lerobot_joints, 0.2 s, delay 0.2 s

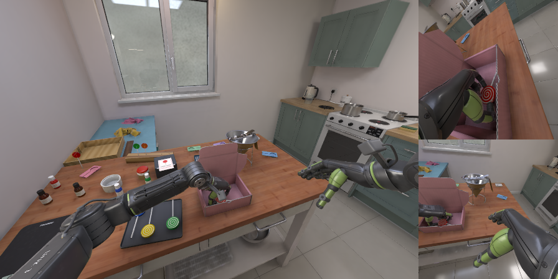R joints 53 79 -34 120 86 -65 54, 449 -272 193, 4 50 -87, 100 -8 0, 96, tips 15 -12 123, 21 106 124, 4 106 125, -13 107 122, -28 104 102. L joints 64 22 -68 90 55 -66 18, 534 -9 7, 0 0 -100, -71 70 0, 25, tips 15 -20 106, 16 -75 108, 6 -45 62, -10 -43 56, -22 -42 51. Torso joints 319. Base. Camera 113 5 521, 88 6 -47, 7 -100 0
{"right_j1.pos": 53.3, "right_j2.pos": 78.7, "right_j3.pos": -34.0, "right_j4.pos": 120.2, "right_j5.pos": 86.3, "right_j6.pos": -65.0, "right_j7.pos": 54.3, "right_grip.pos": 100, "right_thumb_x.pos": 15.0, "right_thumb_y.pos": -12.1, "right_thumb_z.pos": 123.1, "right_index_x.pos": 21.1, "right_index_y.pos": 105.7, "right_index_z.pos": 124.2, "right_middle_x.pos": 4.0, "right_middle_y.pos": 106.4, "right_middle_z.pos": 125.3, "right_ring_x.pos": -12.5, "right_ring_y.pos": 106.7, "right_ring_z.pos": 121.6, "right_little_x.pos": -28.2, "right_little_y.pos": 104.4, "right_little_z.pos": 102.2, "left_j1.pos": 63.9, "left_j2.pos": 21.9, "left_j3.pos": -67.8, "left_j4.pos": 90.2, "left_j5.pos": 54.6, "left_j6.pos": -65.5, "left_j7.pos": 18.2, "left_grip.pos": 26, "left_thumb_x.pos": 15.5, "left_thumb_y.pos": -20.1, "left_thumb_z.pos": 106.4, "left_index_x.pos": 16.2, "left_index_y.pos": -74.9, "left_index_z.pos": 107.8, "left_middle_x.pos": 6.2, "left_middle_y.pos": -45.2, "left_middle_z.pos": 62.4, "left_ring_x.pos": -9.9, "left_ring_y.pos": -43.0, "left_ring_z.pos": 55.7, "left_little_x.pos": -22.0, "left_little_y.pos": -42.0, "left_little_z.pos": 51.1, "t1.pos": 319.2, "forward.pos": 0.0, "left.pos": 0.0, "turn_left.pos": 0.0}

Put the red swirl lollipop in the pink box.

{"right_j1.pos": 53.3, "right_j2.pos": 78.7, "right_j3.pos": -34.0, "right_j4.pos": 120.2, "right_j5.pos": 86.3, "right_j6.pos": -65.0, "right_j7.pos": 54.3, "right_grip.pos": 100, "right_thumb_x.pos": 14.9, "right_thumb_y.pos": -12.0, "right_thumb_z.pos": 123.1, "right_index_x.pos": 21.1, "right_index_y.pos": 105.6, "right_index_z.pos": 124.3, "right_middle_x.pos": 3.9, "right_middle_y.pos": 106.3, "right_middle_z.pos": 125.3, "right_ring_x.pos": -12.6, "right_ring_y.pos": 106.7, "right_ring_z.pos": 121.6, "right_little_x.pos": -28.2, "right_little_y.pos": 104.3, "right_little_z.pos": 102.2, "left_j1.pos": 63.3, "left_j2.pos": 21.9, "left_j3.pos": -68.0, "left_j4.pos": 90.0, "left_j5.pos": 54.1, "left_j6.pos": -64.9, "left_j7.pos": 18.0, "left_grip.pos": 10, "left_thumb_x.pos": 15.7, "left_thumb_y.pos": -29.3, "left_thumb_z.pos": 103.6, "left_index_x.pos": 17.4, "left_index_y.pos": -64.6, "left_index_z.pos": 104.3, "left_middle_x.pos": 6.1, "left_middle_y.pos": -45.2, "left_middle_z.pos": 62.4, "left_ring_x.pos": -10.2, "left_ring_y.pos": -42.5, "left_ring_z.pos": 55.8, "left_little_x.pos": -21.3, "left_little_y.pos": -41.2, "left_little_z.pos": 50.9, "t1.pos": 319.1, "forward.pos": 0.0, "left.pos": 0.0, "turn_left.pos": 0.0}
